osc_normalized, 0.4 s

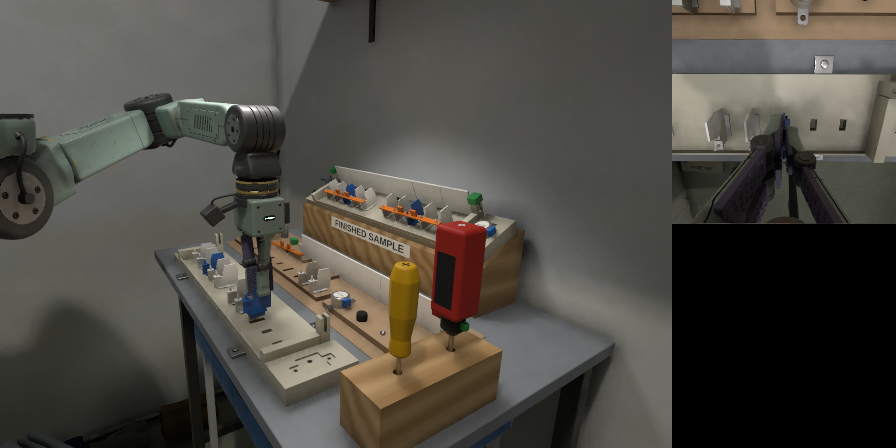R 547 -141 76, 0 0 -100, -8 -100 0, 1. Base. Camera 276 -690 339, 59 76 -26, 79 -61 1

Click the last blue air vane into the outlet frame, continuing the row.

[0.005, 0.002, -0.045, 0.000, 0.000, 0.000, 1.00, 0.000, 0.000, 0.000]
